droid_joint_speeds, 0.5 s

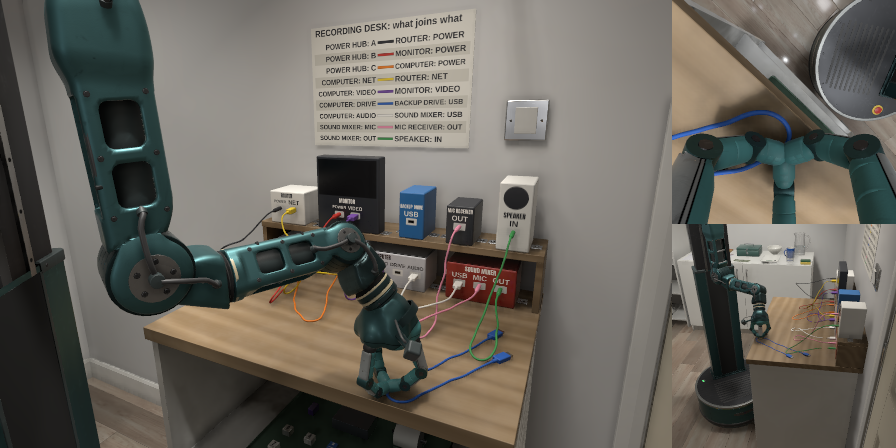R joints -29 -5 96 -33 -66 -124, 380 104 1, 1 -1 -100, -94 33 -1, 0, tips 0 -6 136, 6 3 136, -6 3 137. Torso joints 770. Base. Camera 261 -478 430, 8 96 -26, 100 -8 -2

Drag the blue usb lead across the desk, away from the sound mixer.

[-0.59, -0.05, 0.05, -0.22, -0.62, 0.83, 0.97, 0.000, 0.000, 0.000, 0.000, 0.000, 0.000, 0.000, 0.000, 0.000, 0.000, 0.000, 0.000, 0.000]
